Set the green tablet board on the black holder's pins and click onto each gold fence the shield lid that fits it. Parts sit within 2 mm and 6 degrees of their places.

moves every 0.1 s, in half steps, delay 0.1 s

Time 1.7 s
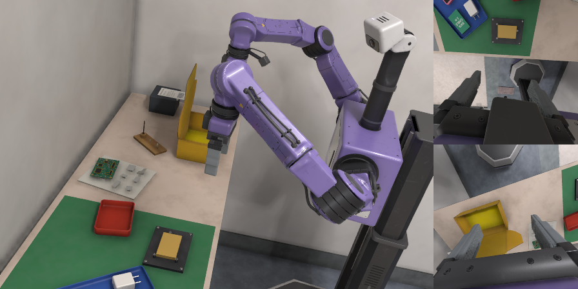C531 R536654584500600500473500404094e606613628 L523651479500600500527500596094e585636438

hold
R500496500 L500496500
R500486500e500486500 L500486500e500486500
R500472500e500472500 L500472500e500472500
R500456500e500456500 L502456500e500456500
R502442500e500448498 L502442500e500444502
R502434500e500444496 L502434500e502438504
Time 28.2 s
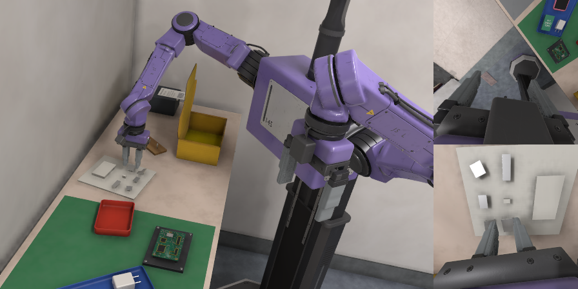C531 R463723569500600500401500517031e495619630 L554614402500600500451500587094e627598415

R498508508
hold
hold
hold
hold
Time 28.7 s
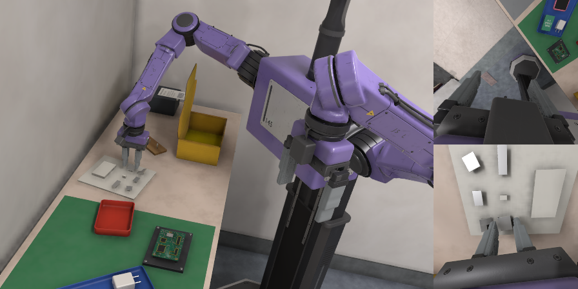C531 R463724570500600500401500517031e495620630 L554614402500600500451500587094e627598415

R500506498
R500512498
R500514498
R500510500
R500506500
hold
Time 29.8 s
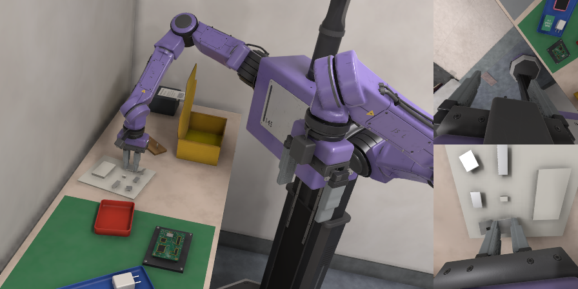C531 R463726570500600500401500517023e494620628 L554614402500600500451500587094e627598415

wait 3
R500484500
R502466498
R505446484
R510436467
R516436429
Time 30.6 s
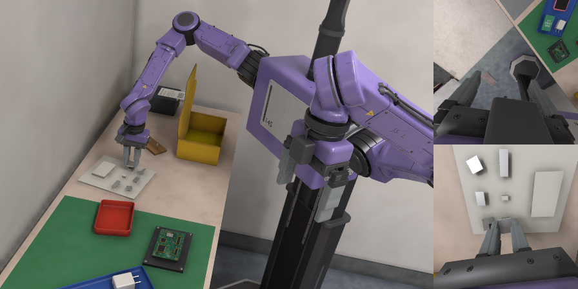C531 R463719568500600500401500517023e495618630 L554614402500600500451500587094e627598415

R524444393
R532464360500498500500
R541482338
R548494328
R552500325498498500500
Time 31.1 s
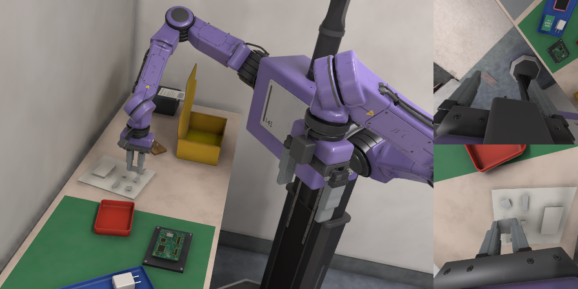C531 R470712541500600501401499516023e486611609 L554614402500600500451500587094e627598415

R556500325
R560502327498498500500
R566506328
R568514330498498500500
R570524332
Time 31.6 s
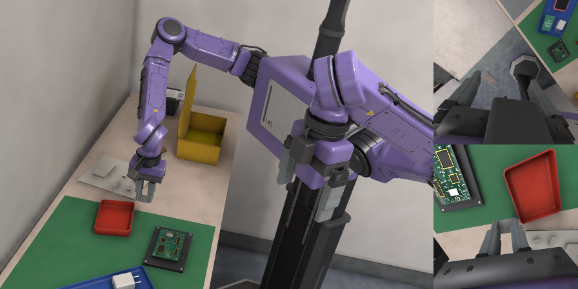C531 R483713506500600502401500515023e482614577 L554614402500600500451500587094e627598415

R569534340498498500500
R564540361
R553540389
R534534428
R516526459
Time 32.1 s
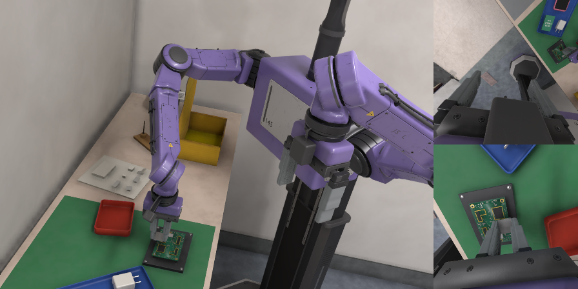C531 R496720479500600502401500514023e490624551 L554614401500600500451500587094e627598415

R505516484
hold
hold
hold
R498506500
R498510500
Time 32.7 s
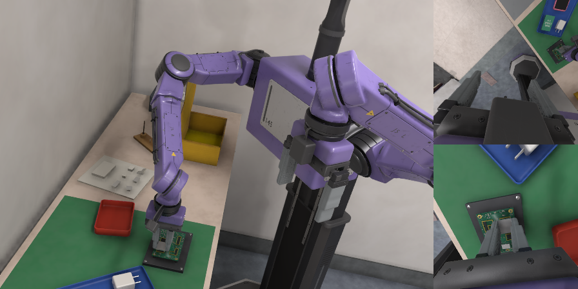C531 R497722477500600501401500514023e491626549 L554614402500600500451500587094e627598415

R498512500
R498510500
R500508502
hold
hold
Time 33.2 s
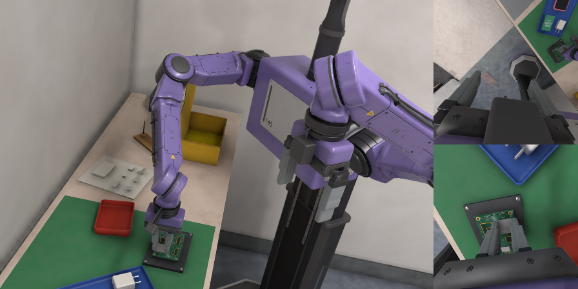C531 R497724477500600501401500514023e491627549 L554614402500600500451500587094e627598415

hold
R500502500500500500510
R500502500500500500503
hold
R500496500
R500488500
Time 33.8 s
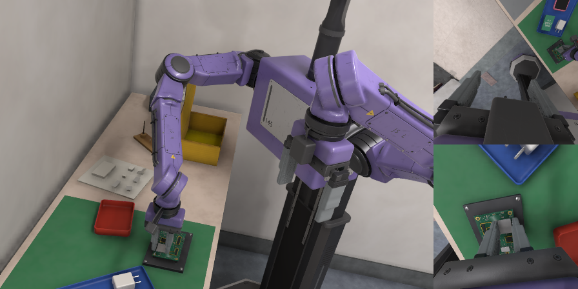C531 R497724477500600501401500514026e491627549 L554614402500600500451500587094e627598415

R500484500
R500490502498500500500
hold
hold
R500498500
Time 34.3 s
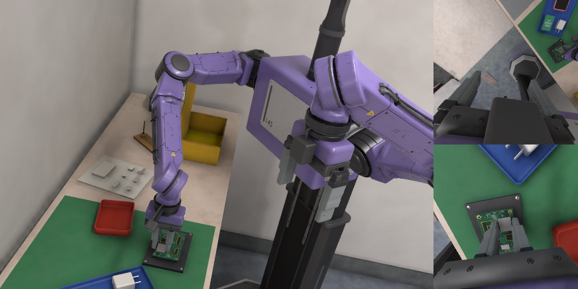C531 R497722477500600500401500514026e490626550 L554614402500600500451500587094e627598415

R500498500500500500474
hold
hold
hold
R500502500
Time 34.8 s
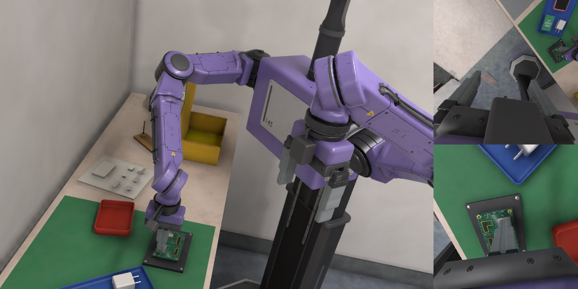C531 R497722477500600500401500514000e490626550 L554614402500600500451500587094e627598415

R500506500
R502510500
R500514500
R500518500
R500518500
R500522502
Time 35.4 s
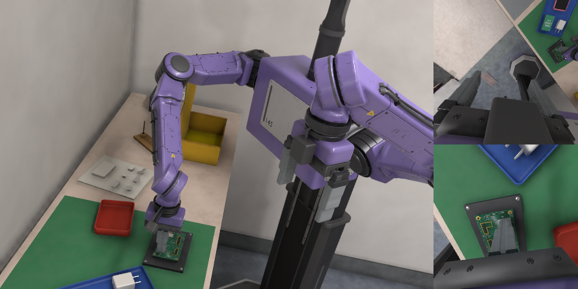C531 R497723477500600500401500514000e490627549 L554614402500600500451500587094e627598415

R500524502
R500526502
R500528502
hold
hold
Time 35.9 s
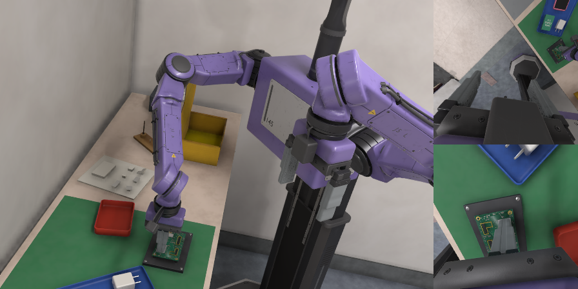C531 R497724477499600499401499514000e490627549 L555614402500600500451500587094e627598415

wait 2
R500512502
R500498502
R498480504
R493462512500498498500
R484450537500496500500
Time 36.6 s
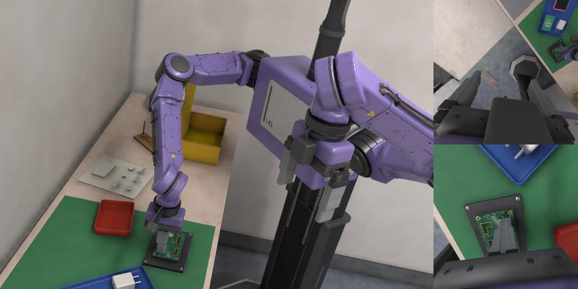C531 R497722477500600500401500514000e490625550 L554614401500600500451500587094e627598415

R472452568500494500526
R454468604500492500500e469450590
R441484625500490500500e468460610
R434496640500488500500e471470623
R434502644500488500500e478478629
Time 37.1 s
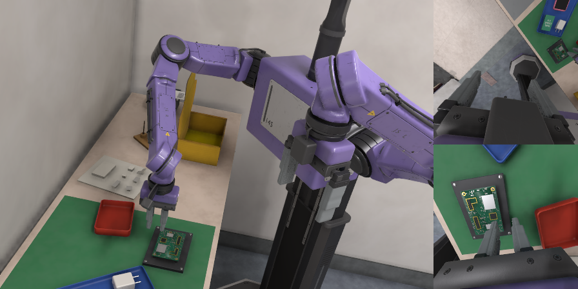C531 R488715494500600499400500509026e483617569 L554614401500600500451500587094e627598415

R435506647502488498500
R435512647502486498500
R435522647502486498500
R434530644500486500500
R442536631502490500500
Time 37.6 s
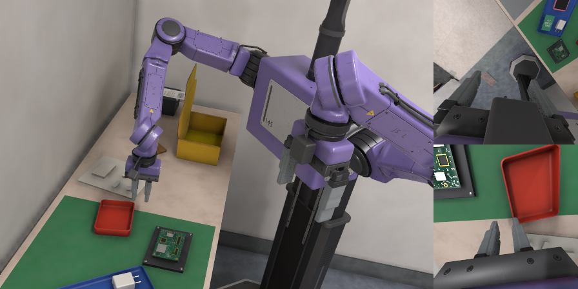C531 R474717523500600500400500500026e482615595 L554614402500600500451500587094e627598415

R452536609502490500500
R468532574502494500500
R479524543
hold
R498506506
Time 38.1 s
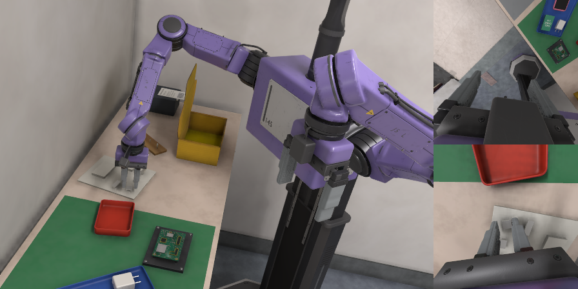C531 R466724541500600500400500494026e484617606 L554614402500600500451500587094e627598415

hold
hold
R500506500
R500512500
R500514498
R500512498
